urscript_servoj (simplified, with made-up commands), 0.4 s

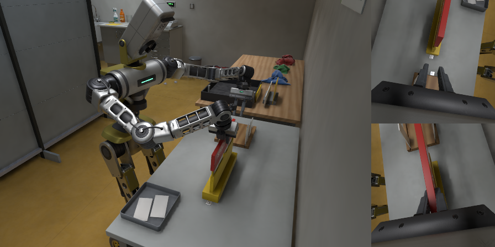R joints 68 7 -53 67 -101 93 -52, 508 43 198, -11 47 -87, 97 23 0, 14. L joints 53 61 -40 99 -84 91 -45, 454 273 218, 10 -44 -89, -97 -23 0, 24. Torso joints 440. Base. Camera 922 -807 777, -52 71 -47, 81 59 1
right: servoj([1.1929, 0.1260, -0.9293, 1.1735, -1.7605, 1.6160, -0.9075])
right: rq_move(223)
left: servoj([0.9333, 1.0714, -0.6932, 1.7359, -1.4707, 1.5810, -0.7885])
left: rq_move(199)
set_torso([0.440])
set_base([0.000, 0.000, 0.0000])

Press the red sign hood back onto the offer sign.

right: servoj([1.1716, 0.1286, -0.9407, 1.1707, -1.7695, 1.5933, -0.9215])
right: rq_move(254)
